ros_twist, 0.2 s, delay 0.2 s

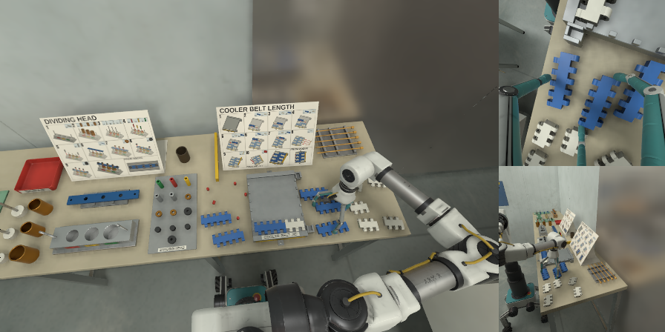R 354 -386 21, -17 3 -99, 97 -18 -17, 143, tips 0 -76 199, 69 39 199, -68 39 199. Base. Head -6 60. Camera 66 -18 996, 49 -4 -87, -10 -99 -1

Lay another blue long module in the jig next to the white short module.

twist: {linear: {x: -0.003, y: 0.020, z: 0.046}, angular: {x: 0.00, y: 0.00, z: 0.00}}
gripper: {position: 0.128}
thumb: {thumb_x: 0.000, thumb_y: 0.000, thumb_z: 0.000}
index: {index_x: -0.005, index_y: -0.002, index_z: 0.001}
middle: {middle_x: 0.007, middle_y: -0.001, middle_z: 0.003}
cmd_vel: {linear: {x: 0.000, y: 0.000}, angular: {z: 0.00}}
head: {pan: 0.00, tilt: 0.00}
